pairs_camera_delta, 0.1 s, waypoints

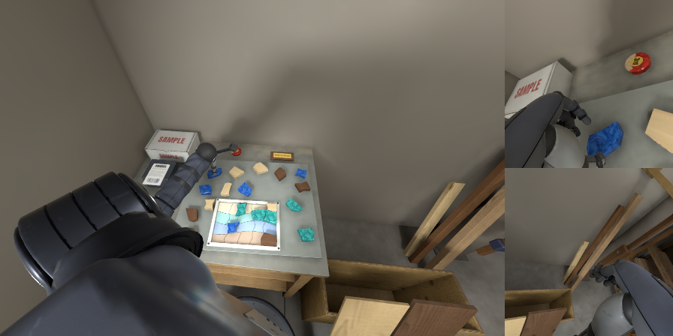R 559 174 244, 0 64 77, 64 -59 49, 96, tips 15 -12 123, 21 106 124, 4 106 125, -13 107 122, -28 104 102. L -180 -3 882, 0 65 76, 36 71 -60, 29, tips 15 -16 124, 15 -77 125, 6 -43 74, -10 -40 66, -21 -39 60. Head 40 50. Camera 737, 0 -64 -77

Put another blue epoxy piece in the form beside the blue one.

R: position x=+0 y=-1 z=+0 | L: position x=+1 y=+16 z=+17 rotation rx=+0.1 ry=+0.0 rz=+0.0 grip=-1 thumb thumb_x=+0 thumb_y=-2 thumb_z=+0 index index_x=+0 index_y=+2 index_z=+0 middle middle_x=+0 middle_y=+0 middle_z=+0 ring ring_x=+0 ring_y=+0 ring_z=-1 little little_x=+0 little_y=+0 little_z=+0 | head pan=-0.4 tilt=+0.0
